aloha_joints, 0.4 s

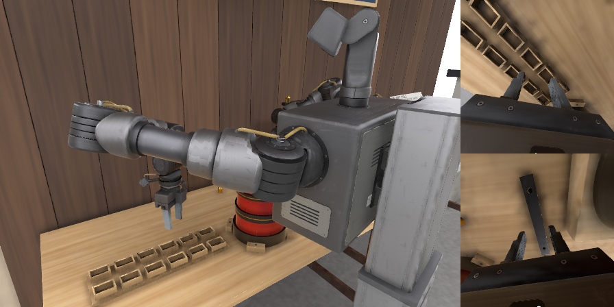R joints 100 44 -123 107 -63 0 -26, 484 -335 65, -1 0 -100, -5 -100 0, 46. L joints 101 35 -113 116 -71 1 14, 466 245 113, 0 0 -100, 41 -91 0, 50. Torso joints 676. Base. Camera -227 657 631, 68 -65 -35, -69 -72 0
[1.766, 0.615, -1.973, 2.026, -1.241, 0.021, 0.237, 0.45, 1.744, 0.764, -2.145, 1.870, -1.103, -0.002, -0.457, 0.42, 0.676, 0.000, 0.000, 0.000]

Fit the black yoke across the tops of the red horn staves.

[1.765, 0.614, -1.973, 2.025, -1.241, 0.021, 0.236, 0.45, 1.712, 0.751, -2.176, 1.844, -1.054, -0.024, -0.475, 0.42, 0.676, 0.000, 0.000, 0.000]
